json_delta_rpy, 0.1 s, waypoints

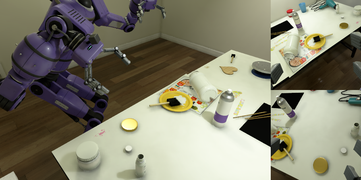R 363 -486 1032, 73 -12 -67, -51 -75 -42, 128. L 497 104 1086, 23 -82 -52, -96 -29 2, 128. Camera 458 -1057 1383, -5 82 -57, 100 6 0

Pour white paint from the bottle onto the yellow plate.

{"right": {"position": {"x": 11.7, "y": -22.9, "z": -23.3}, "rotation": {"roll": -3.8, "pitch": 1.5, "yaw": -5.3}, "grip": 0.69}, "left": {"position": {"x": 0.1, "y": 0.1, "z": 0.1}}}
